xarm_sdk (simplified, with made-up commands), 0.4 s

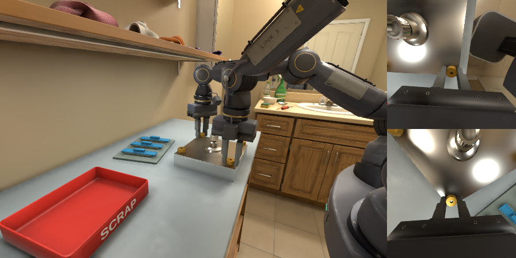R 610 71 60, -1 0 -100, 22 98 0, 24. L 410 180 60, 0 0 -100, -96 -26 0, 24. Base. Camera 185 593 301, 63 -71 -31, -74 -68 3
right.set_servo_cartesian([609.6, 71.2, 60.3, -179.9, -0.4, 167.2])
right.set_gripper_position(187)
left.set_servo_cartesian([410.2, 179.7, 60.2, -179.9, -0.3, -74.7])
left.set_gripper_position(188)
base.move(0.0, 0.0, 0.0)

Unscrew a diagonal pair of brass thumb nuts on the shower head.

right.set_servo_cartesian([608.8, 70.7, 60.6, -180.0, 0.1, 178.6])
right.set_gripper_position(265)
left.set_servo_cartesian([410.2, 180.0, 60.5, -180.0, -0.3, -63.0])
left.set_gripper_position(304)
